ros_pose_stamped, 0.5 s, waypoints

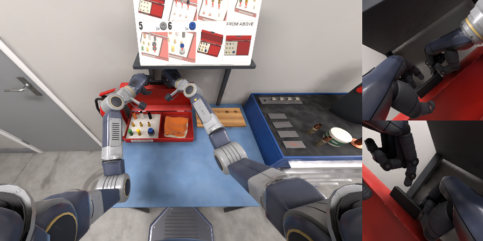R 735 100 1130, 58 45 -67, 53 42 74, 0, tips 21 44 81, 17 47 124, 6 43 74, -10 40 66, -23 39 60. L 667 150 1143, 64 -30 -71, -65 30 -70, 32, tips 15 -15 124, 15 -79 126, 7 -44 74, -10 -40 66, -21 -39 59. Base. Head 0 52. Camera 110 1 1572, 61 0 -79, 0 -100 0
right_pose: {position: {x: 0.7349, y: 0.1000, z: 1.1304}, orientation: {x: 0.401, y: 0.823, z: 0.362, w: 0.177}}
right_gripper: {position: 0.0000}
right_thumb: {thumb_x: 0.0207, thumb_y: 0.0439, thumb_z: 0.0806}
right_index: {index_x: 0.0173, index_y: 0.0470, index_z: 0.1242}
right_middle: {middle_x: 0.0057, middle_y: 0.0434, middle_z: 0.0743}
right_ring: {ring_x: -0.0102, ring_y: 0.0398, ring_z: 0.0661}
right_little: {little_x: -0.0225, little_y: 0.0385, little_z: 0.0596}
left_pose: {position: {x: 0.6674, y: 0.1504, z: 1.1427}, orientation: {x: -0.498, y: 0.779, z: -0.321, w: 0.204}}
left_gripper: {position: 0.0320}
left_thumb: {thumb_x: 0.0151, thumb_y: -0.0146, thumb_z: 0.1244}
left_index: {index_x: 0.0149, index_y: -0.0794, index_z: 0.1257}
left_middle: {middle_x: 0.0065, middle_y: -0.0439, middle_z: 0.0739}
left_ring: {ring_x: -0.0096, ring_y: -0.0398, ring_z: 0.0657}
left_little: {little_x: -0.0214, little_y: -0.0392, little_z: 0.0593}
base: {forward: 0.0000, left: 0.0000, turn_left: 0.000}
head: {pan: -0.001, tilt: 0.907}

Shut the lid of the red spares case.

right_pose: {position: {x: 0.7212, y: 0.1001, z: 1.1314}, orientation: {x: 0.400, y: 0.825, z: 0.359, w: 0.174}}
right_thumb: {thumb_x: 0.0207, thumb_y: 0.0438, thumb_z: 0.0805}
right_index: {index_x: 0.0177, index_y: 0.0441, index_z: 0.1234}
right_middle: {middle_x: 0.0057, middle_y: 0.0434, middle_z: 0.0742}
right_ring: {ring_x: -0.0103, ring_y: 0.0398, ring_z: 0.0660}
right_little: {little_x: -0.0225, little_y: 0.0385, little_z: 0.0595}
left_pose: {position: {x: 0.6676, y: 0.1503, z: 1.1425}, orientation: {x: -0.498, y: 0.779, z: -0.321, w: 0.204}}
left_gripper: {position: 0.0322}
left_thumb: {thumb_x: 0.0152, thumb_y: -0.0144, thumb_z: 0.1244}
left_index: {index_x: 0.0149, index_y: -0.0796, index_z: 0.1257}
left_middle: {middle_x: 0.0065, middle_y: -0.0434, middle_z: 0.0737}
left_ring: {ring_x: -0.0096, ring_y: -0.0399, ring_z: 0.0652}
left_little: {little_x: -0.0211, little_y: -0.0384, little_z: 0.0587}
base: {forward: 0.0001, left: 0.0000, turn_left: 0.000}
